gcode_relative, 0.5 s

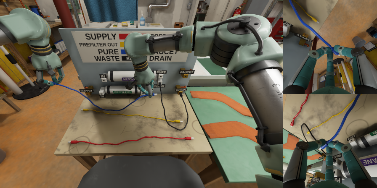R 524 -36 170, 6 -25 -97, 96 28 -1, 4, tips 0 -21 145, 4 0 146, -6 1 147. L 533 409 233, 9 25 -97, -93 37 1, 4, tips 0 21 144, 3 0 145, -5 -2 147. Base. Head 0 41. Camera 110 2 527, 75 0 -66, 0 -100 0

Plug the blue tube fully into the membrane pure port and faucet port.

T1 G91 G1 X-9.2 Y-41.8 Z61.7 A1.7 B-1.3 C16.4 S39.1
T2 G91 G1 X-16.6 Y-111.7 Z15.3 A-1.8 B-1.3 C-15.7 S43.3
T2 M100 (thumb) 0.0 10.0 11.7
T2 M100 (index) 6.6 -3.5 18.9
T2 M100 (middle) -6.3 -4.0 19.9
